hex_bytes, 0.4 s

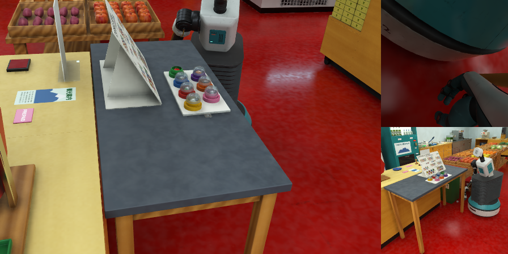R -161 1341 1946, -44 89 -9, 89 42 -18, 18, tips 15 30 124, 24 63 126, 7 63 125, -10 41 66, -21 39 60. Base. Camera 1463, 3 55 84, 100 -5 0

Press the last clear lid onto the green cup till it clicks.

80080280B800800800CF28008008008008008008008008008008008008008008009EC43B7DB
